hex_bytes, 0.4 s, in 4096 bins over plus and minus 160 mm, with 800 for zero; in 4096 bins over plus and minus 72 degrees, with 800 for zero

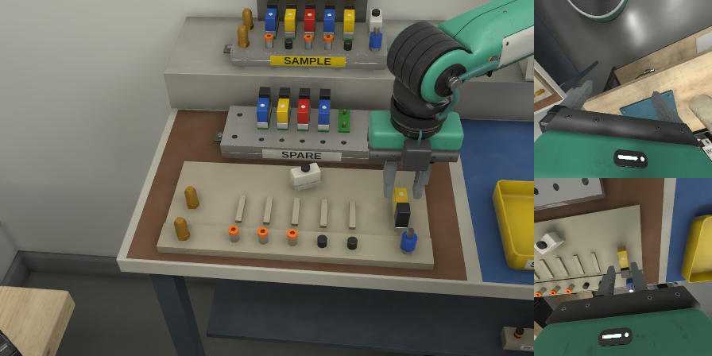R 162 577 531, -1 100 0, 100 1 -8, 29. L -243 416 134, 0 100 0, -66 0 -75, 110. Base. Camera 636, -4 72 70, 100 5 0

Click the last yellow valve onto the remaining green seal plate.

7F481F8F17F47F6802BBE800800800800800800000800800800
